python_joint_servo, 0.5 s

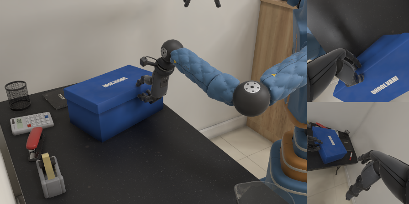R joints 124 18 -77 101 -101 101 -100, 511 -23 382, 0 0 -100, 100 0 0, 96, tips 17 -13 122, 29 106 123, 6 107 125, -18 107 121. L joints 74 48 -59 94 67 -73 -172, 677 257 136, 78 -46 -41, 34 -24 91, 24, tips 17 -26 123, 25 -66 124, 6 -68 125, -14 -62 120. Torso joints 253. Camera 338 1278 685, 24 -84 -49, -96 -26 -2
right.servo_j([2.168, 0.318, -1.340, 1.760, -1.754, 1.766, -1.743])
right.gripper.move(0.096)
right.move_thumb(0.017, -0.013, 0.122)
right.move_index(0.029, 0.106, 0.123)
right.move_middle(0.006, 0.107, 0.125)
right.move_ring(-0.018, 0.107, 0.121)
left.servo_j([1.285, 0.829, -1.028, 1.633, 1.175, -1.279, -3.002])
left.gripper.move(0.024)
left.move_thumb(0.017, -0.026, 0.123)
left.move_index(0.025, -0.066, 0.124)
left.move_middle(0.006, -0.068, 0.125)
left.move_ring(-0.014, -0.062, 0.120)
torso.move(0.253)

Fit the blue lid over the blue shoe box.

right.servo_j([2.169, 0.318, -1.339, 1.759, -1.754, 1.767, -1.744])
left.servo_j([1.255, 0.850, -1.055, 1.633, 1.176, -1.191, -3.005])
left.gripper.move(0.009)
left.move_thumb(0.020, -0.048, 0.117)
left.move_index(0.024, -0.052, 0.120)
left.move_middle(0.006, -0.055, 0.120)
left.move_ring(-0.014, -0.062, 0.119)
